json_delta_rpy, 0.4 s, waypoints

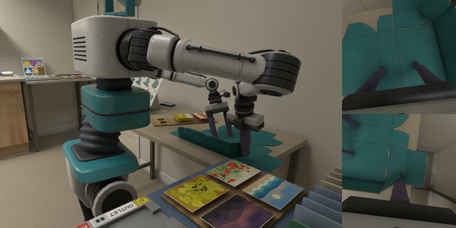R 472 -247 45, 23 4 -97, 14 -99 0, 0. L 580 -21 18, 5 -34 -94, -99 -15 0, 107. Base. Camera -242 -797 415, 53 81 -26, 84 -54 2

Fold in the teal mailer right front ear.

{"right": {"position": {"x": 9.3, "y": 50.2, "z": -7.0}, "rotation": {"roll": -0.1, "pitch": -0.3, "yaw": -0.6}}, "left": {"position": {"x": -2.9, "y": -0.2, "z": -10.9}, "rotation": {"roll": 0.1, "pitch": 0.2, "yaw": -0.1}, "grip": 0.84}, "base": {"forward": -0.6, "left": 0.1, "turn_left": 0.0}}
